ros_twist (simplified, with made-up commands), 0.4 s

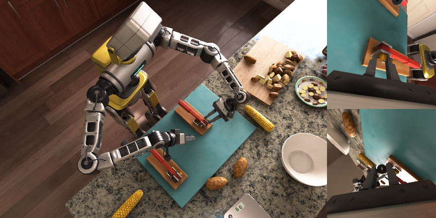R 477 -105 127, 46 61 -64, -69 -21 -70, 25. L 493 58 71, -44 -63 -64, -88 18 43, 23. Base. Camera 615 -450 1191, -28 34 -90, 82 57 -4

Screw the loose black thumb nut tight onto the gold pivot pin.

right_twist: {linear: {x: -0.007, y: 0.163, z: -0.112}, angular: {x: 0.52, y: 0.63, z: -0.64}}
right_gripper: {position: 0.000}
left_twist: {linear: {x: 0.000, y: 0.000, z: 0.000}, angular: {x: 0.00, y: 0.00, z: 0.00}}
left_gripper: {position: 0.000}
cmd_vel: {linear: {x: 0.000, y: 0.000}, angular: {z: 0.000}}
